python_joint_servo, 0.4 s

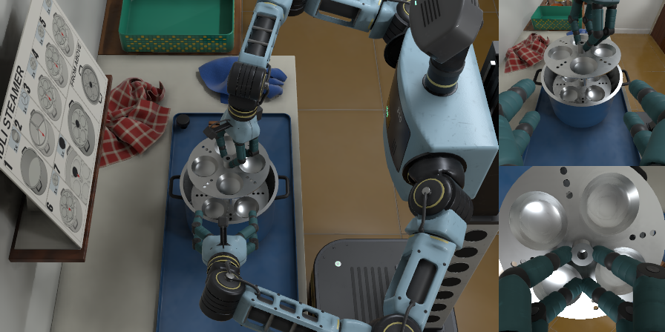R joints 101 19 -91 95 -84 84 -50, 460 16 241, 11 11 -99, 59 -80 -2, 15, tips 19 -15 130, 19 16 130, -19 5 130, -19 -5 130. L joints 52 67 -42 92 -43 80 -161, 476 221 290, 0 -90 -44, -100 0 0, 90, tips 19 53 131, 19 -53 131, -19 -53 131, -19 53 131. Torso joints 702. Base. Camera 435 930 1503, 0 -57 -82, -100 0 0
right.servo_j([1.770, 0.331, -1.581, 1.663, -1.467, 1.473, -0.867])
right.gripper.move(0.015)
right.move_thumb(0.019, -0.015, 0.130)
right.move_index(0.019, 0.016, 0.130)
right.move_middle(-0.019, 0.005, 0.130)
right.move_ring(-0.019, -0.005, 0.130)
left.servo_j([0.906, 1.170, -0.734, 1.609, -0.757, 1.399, -2.814])
left.gripper.move(0.090)
left.move_thumb(0.019, 0.053, 0.131)
left.move_index(0.019, -0.053, 0.131)
left.move_middle(-0.019, -0.053, 0.131)
left.move_ring(-0.019, 0.053, 0.131)
torso.move(0.702)
base.move(0.000, 0.000, 0.000)

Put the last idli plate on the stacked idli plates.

right.servo_j([1.706, 0.327, -1.644, 1.699, -1.559, 1.399, -0.854])
right.gripper.move(0.001)
right.move_thumb(0.019, -0.002, 0.125)
right.move_index(0.019, -0.006, 0.120)
right.move_middle(-0.019, -0.013, 0.119)
right.move_ring(-0.019, 0.013, 0.118)
left.servo_j([0.904, 1.171, -0.733, 1.609, -0.756, 1.399, -2.815])
left.move_middle(-0.019, -0.053, 0.132)
